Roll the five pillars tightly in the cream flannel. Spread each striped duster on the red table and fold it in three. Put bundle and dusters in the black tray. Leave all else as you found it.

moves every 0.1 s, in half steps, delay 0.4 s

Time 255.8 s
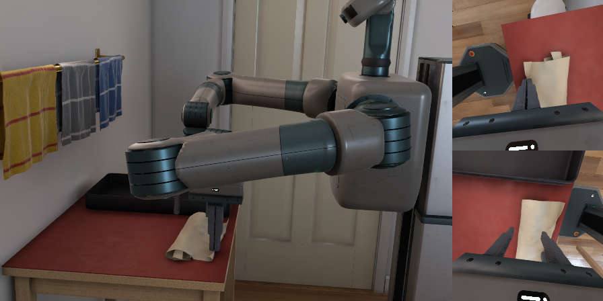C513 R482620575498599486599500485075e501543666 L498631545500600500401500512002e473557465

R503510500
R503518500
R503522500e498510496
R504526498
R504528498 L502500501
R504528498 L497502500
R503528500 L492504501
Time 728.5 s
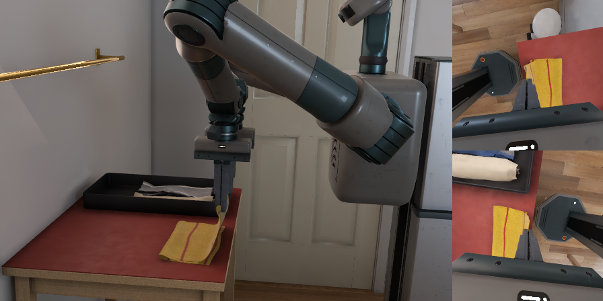C513 R506604576500600500599500489002e496521659 L501603538500600500401500511002e490490468

R454542507 L452544506
R452544506 L451544505
R452544506 L449544506
R451544505 L449544506e474558498
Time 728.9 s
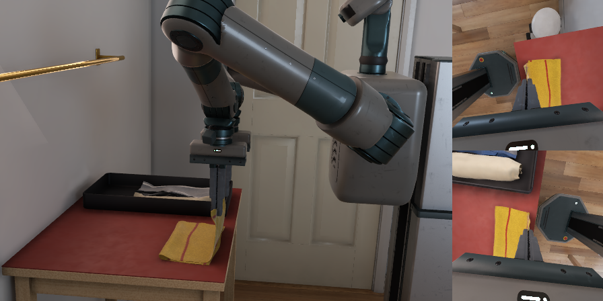C513 R502607577500600500599500489002e496524660 L498607539500600500401500511002e489493468

R452544506500500500500 L449544506e475566493
R452542506 L451544505500500500500
R452544506 L451544505
R452542506500500497500 L451544505500500497500
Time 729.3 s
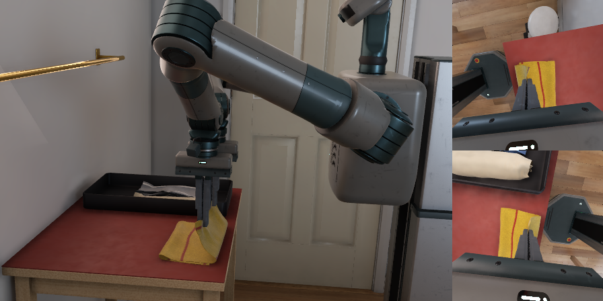C513 R493616578500600500599500489002e495531661 L488615540500600500401500511002e484502469

R452544506 L452544506
R458540505500500497500 L456540504500500497500
R466532504500500497500 L465532503500500497500
R478520503500500497512e496512492 L476522502500500497512
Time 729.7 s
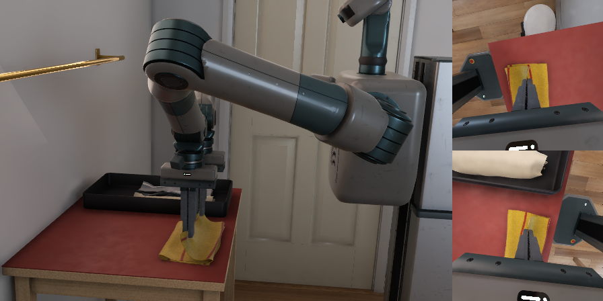C513 R486622579501600500599499489002e494535661 L481622541501600500401501511002e481509469

R486510502 L486510502
R490502500500500500513 L493502502500500500513
R493498499 L493498502
R493496499499500502511 L493496502502500501511
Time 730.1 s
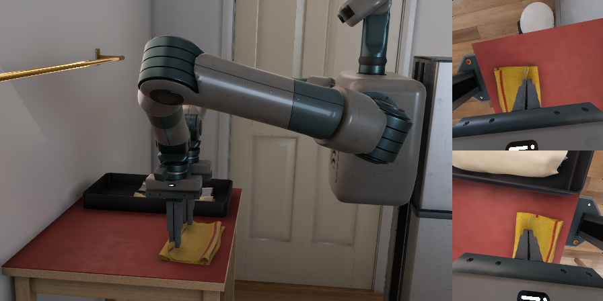C513 R478629580503600500599497489002e494541660 L473629541503600499401503511002e478516470

R493496502 L492496501
R494496501 L494498501
hold
R500498500
